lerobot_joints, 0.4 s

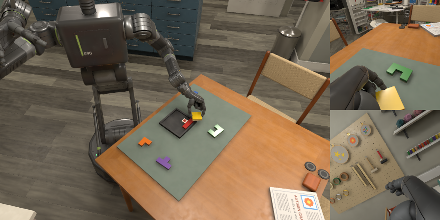R joints 87 35 -32 131 36 -105 120, 441 -134 1396, 71 64 -27, 70 -69 18, 96, tips 15 -12 123, 21 106 124, 4 106 125, -13 107 122, -28 104 102. L joints -37 25 21 127 -5 -63 100, 277 471 809, 51 -7 -86, -14 -99 0, 30, tips 15 -16 124, 15 -77 125, 6 -45 63, -10 -42 56, -22 -42 51. Torso joints 327. Base. Camera 1045 157 1751, -66 12 -74, 18 98 0
{"right_j1.pos": 87.1, "right_j2.pos": 34.5, "right_j3.pos": -31.8, "right_j4.pos": 130.6, "right_j5.pos": 36.1, "right_j6.pos": -105.4, "right_j7.pos": 120.1, "right_grip.pos": 100, "right_thumb_x.pos": 14.9, "right_thumb_y.pos": -12.0, "right_thumb_z.pos": 123.1, "right_index_x.pos": 21.1, "right_index_y.pos": 105.6, "right_index_z.pos": 124.2, "right_middle_x.pos": 3.9, "right_middle_y.pos": 106.3, "right_middle_z.pos": 125.3, "right_ring_x.pos": -12.6, "right_ring_y.pos": 106.7, "right_ring_z.pos": 121.6, "right_little_x.pos": -28.2, "right_little_y.pos": 104.4, "right_little_z.pos": 102.2, "left_j1.pos": -37.2, "left_j2.pos": 25.0, "left_j3.pos": 21.4, "left_j4.pos": 127.1, "left_j5.pos": -4.7, "left_j6.pos": -63.3, "left_j7.pos": 100.1, "left_grip.pos": 31, "left_thumb_x.pos": 15.2, "left_thumb_y.pos": -16.0, "left_thumb_z.pos": 124.3, "left_index_x.pos": 14.8, "left_index_y.pos": -76.8, "left_index_z.pos": 125.5, "left_middle_x.pos": 6.4, "left_middle_y.pos": -45.4, "left_middle_z.pos": 62.5, "left_ring_x.pos": -9.9, "left_ring_y.pos": -42.1, "left_ring_z.pos": 56.1, "left_little_x.pos": -21.7, "left_little_y.pos": -41.9, "left_little_z.pos": 50.8, "t1.pos": 326.9, "forward.pos": 0.0, "left.pos": 0.0, "turn_left.pos": 0.0}

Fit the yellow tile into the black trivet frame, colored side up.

{"right_j1.pos": 87.1, "right_j2.pos": 34.6, "right_j3.pos": -31.8, "right_j4.pos": 130.6, "right_j5.pos": 36.1, "right_j6.pos": -105.4, "right_j7.pos": 120.1, "right_grip.pos": 100, "right_thumb_x.pos": 14.9, "right_thumb_y.pos": -12.0, "right_thumb_z.pos": 123.1, "right_index_x.pos": 21.1, "right_index_y.pos": 105.6, "right_index_z.pos": 124.3, "right_middle_x.pos": 3.9, "right_middle_y.pos": 106.3, "right_middle_z.pos": 125.3, "right_ring_x.pos": -12.6, "right_ring_y.pos": 106.7, "right_ring_z.pos": 121.6, "right_little_x.pos": -28.2, "right_little_y.pos": 104.3, "right_little_z.pos": 102.2, "left_j1.pos": -40.3, "left_j2.pos": 32.6, "left_j3.pos": 18.0, "left_j4.pos": 127.2, "left_j5.pos": 3.2, "left_j6.pos": -53.4, "left_j7.pos": 93.2, "left_grip.pos": 16, "left_thumb_x.pos": 16.1, "left_thumb_y.pos": -29.8, "left_thumb_z.pos": 122.3, "left_index_x.pos": 16.2, "left_index_y.pos": -63.1, "left_index_z.pos": 123.5, "left_middle_x.pos": 6.4, "left_middle_y.pos": -45.4, "left_middle_z.pos": 62.4, "left_ring_x.pos": -10.4, "left_ring_y.pos": -41.6, "left_ring_z.pos": 56.7, "left_little_x.pos": -21.3, "left_little_y.pos": -41.9, "left_little_z.pos": 50.6, "t1.pos": 327.1, "forward.pos": -0.2, "left.pos": 0.0, "turn_left.pos": 0.0}
